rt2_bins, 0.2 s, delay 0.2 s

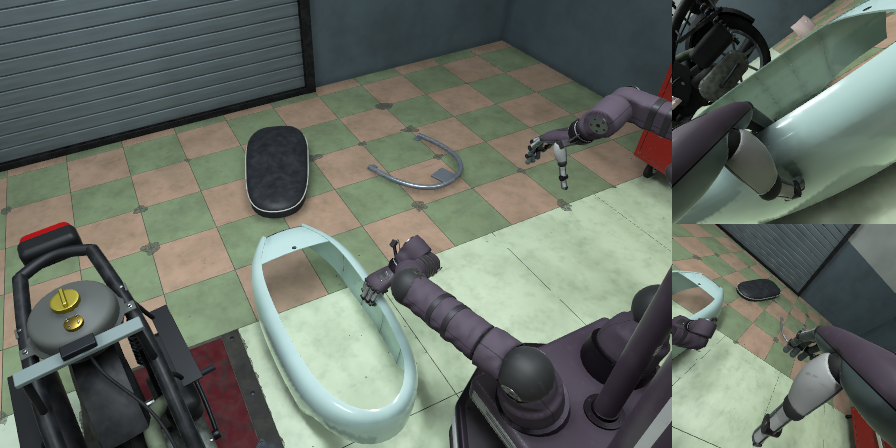R 469 -179 742, 0 0 -100, 100 0 0, 114, tips 15 -24 137, 21 109 141, 4 109 141, -13 110 136, -28 111 118. L 703 224 192, 10 13 -99, 1 -99 -13, 30, tips 15 -6 140, 21 -50 141, 4 -52 141, -12 -51 136, -27 -58 121. Camera -346 783 1610, 69 -28 -67, -42 -91 -4

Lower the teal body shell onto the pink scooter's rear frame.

0 128 128 128 128 128 128 0 128 128 128 128 128 128 128 128 128 128 128 128 128 128 128 128 128 128 128 128 128 213 128 119 128 128 130 126 128 127 127 128 130 128 128 129 128
